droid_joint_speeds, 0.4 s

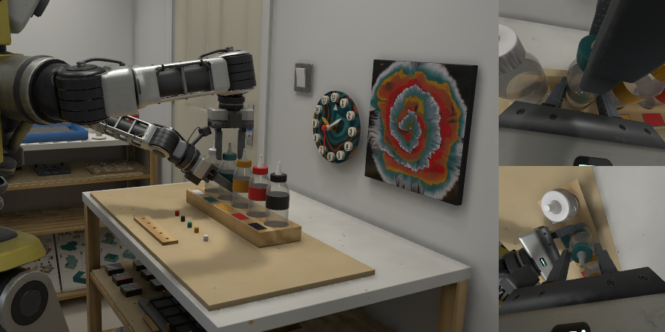R joints 100 35 -103 71 -80 86 167, 550 -228 164, 0 0 -100, 73 -68 0, 47. L joints 77 -11 -104 61 33 -35 66, 550 -229 82, 61 -55 -57, -67 -74 0, 50. Torso joints 437. Base. Camera -697 -956 448, 86 46 -21, 48 -88 3

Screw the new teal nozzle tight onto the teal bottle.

[-0.03, 0.00, 0.06, -0.01, -0.04, 0.03, -1.01, 0.58, 0.00, 0.00, 0.00, 0.00, 0.00, 0.00, 0.00, 0.59, 0.000, 0.000, 0.000, 0.000]
